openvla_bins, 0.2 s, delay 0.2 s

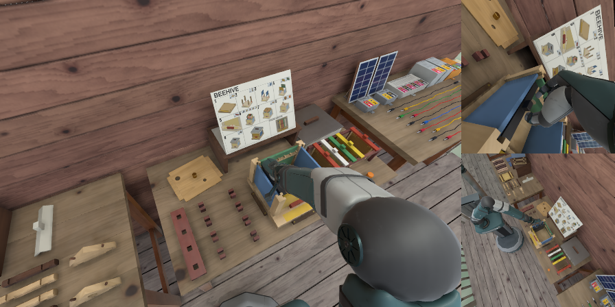R 175 88 804, 33 43 84, -45 -71 54, 25, tips 15 20 124, 15 75 125, 6 44 74. Base. Head 70 53. Camera 873, 0 -61 -80

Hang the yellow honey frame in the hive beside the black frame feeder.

101 135 113 120 122 152 66 128 128 128 128 128 128 128 128 128 128 128 128 128 128
